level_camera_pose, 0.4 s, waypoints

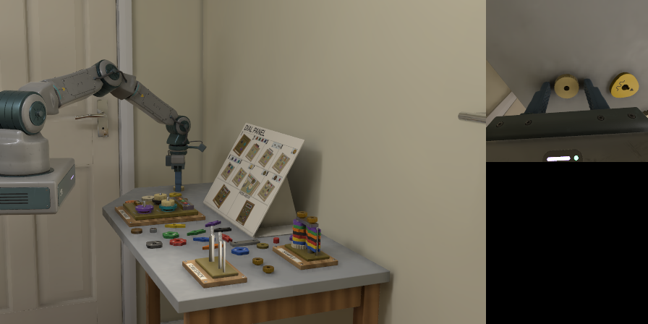R -226 498 2269, 0 100 0, 6 0 -100, 55. Base. Camera 513, 0 18 98, 100 -1 0
R444625817500600500506500400055 B500500500

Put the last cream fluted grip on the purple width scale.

R443625817500600500507500400027
